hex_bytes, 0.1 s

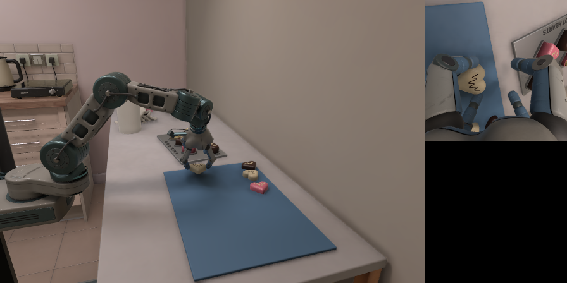R -54 450 1009, -5 90 43, 64 -31 71, 86, tips 0 -56 157, 50 0 157, 0 50 157, -55 0 158. Base. Camera 517, 0 35 94, 100 -1 0

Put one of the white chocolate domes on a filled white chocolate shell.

8AB8D47F97AA7A78FC8D3800800800800800800800800800800800800800800800
